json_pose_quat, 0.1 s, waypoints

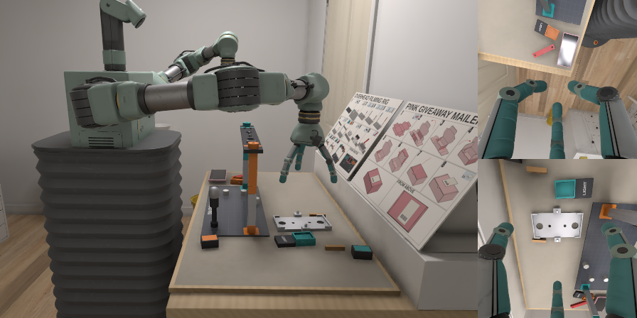R 590 -123 171, -1 -1 -100, -90 44 1, 142, tips 0 -82 147, 71 41 147, -71 41 146. L 355 360 323, 0 0 -100, -74 -67 0, 40, tips 0 28 146, 24 -14 146, -24 -14 146. Base. Camera 391 -1045 455, 1 97 -25, 100 -1 1
{"right": {"position": [0.590, -0.123, 0.171], "rotation": [0.006, 0.527, -0.850, 0.001], "gripper": 0.142, "thumb": [0.000, -0.082, 0.147], "index": [0.071, 0.041, 0.147], "middle": [-0.071, 0.041, 0.146]}, "left": {"position": [0.355, 0.360, 0.323], "rotation": [0.001, 0.913, -0.407, 0.001], "gripper": 0.040, "thumb": [0.000, 0.028, 0.146], "index": [0.024, -0.014, 0.146], "middle": [-0.024, -0.014, 0.146]}, "base": [0.000, 0.000, 0.000]}

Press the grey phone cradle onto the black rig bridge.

{"right": {"position": [0.594, -0.121, 0.135], "rotation": [0.002, 0.614, -0.789, 0.001], "index": [0.071, 0.041, 0.146], "middle": [-0.070, 0.041, 0.146]}, "left": {"rotation": [0.001, 0.913, -0.409, -0.003], "thumb": [0.000, 0.026, 0.146], "index": [0.024, -0.015, 0.146], "middle": [-0.025, -0.015, 0.146]}}
